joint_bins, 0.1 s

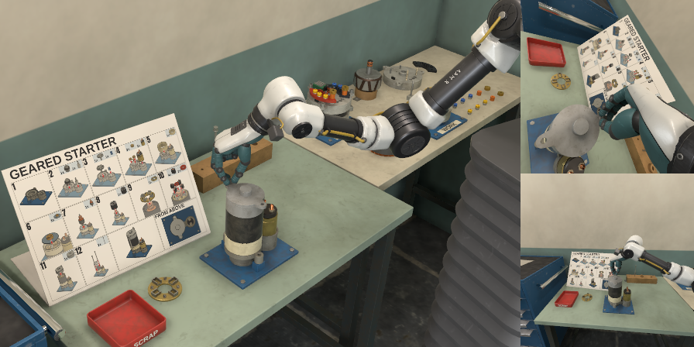R joints 25 19 88 1 -80 27, 551 -404 206, 0 0 -100, 87 -50 0, 1, tips 15 39 124, 24 55 125, 6 55 125, -9 40 58, -21 40 53. Torso joints 449. Base. Camera 1203 754 1107, -44 -70 -56, -86 50 5

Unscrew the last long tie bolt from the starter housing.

129 139 125 163 132 89 0 128 128 128 128 128 128 128 127 128 128 129 127 128 128 127 128 128 128 128
